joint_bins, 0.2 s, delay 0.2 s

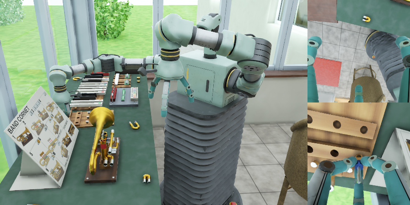R joints 90 56 -91 54 -124 108 111, 548 -548 61, 0 0 -100, 85 53 0, 11, tips 0 -12 146, 11 6 146, -13 7 146. L joints 129 24 -104 72 -104 130 -89, 517 152 361, 0 0 -100, 0 -100 0, 142, tips 0 82 147, 71 -41 147, -71 -41 147. Torso joints 262. Base. Camera 1134 663 735, -66 -62 -43, -69 73 0

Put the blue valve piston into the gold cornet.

149 126 120 132 121 149 122 0 128 128 129 128 128 128 128 128 128 128 128 128 128 128 128 128 255 128 128 128 128 128 128 128 128 128 128 128 128 128
